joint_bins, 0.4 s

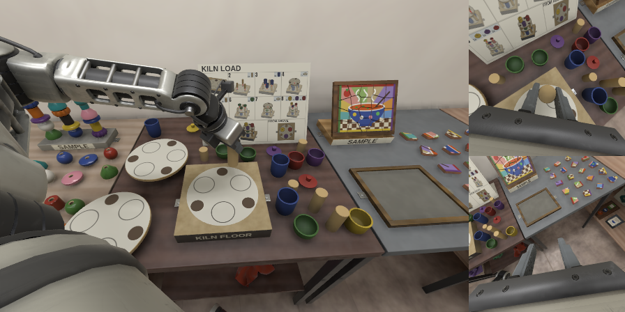R joints 148 105 -115 129 -88 83 12, 371 -367 292, 61 19 -77, 30 -95 0, 44. L joints 108 71 -113 128 -113 62 54, 441 253 152, 49 -9 -87, -18 -98 0, 30. Torso joints 372. Base. Head 32 42. Camera 111 44 472, 63 39 -68, 53 -85 0

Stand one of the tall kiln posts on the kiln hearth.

128 128 128 128 128 128 128 102 123 152 124 132 123 121 110 50 128 128 128 128 128 128
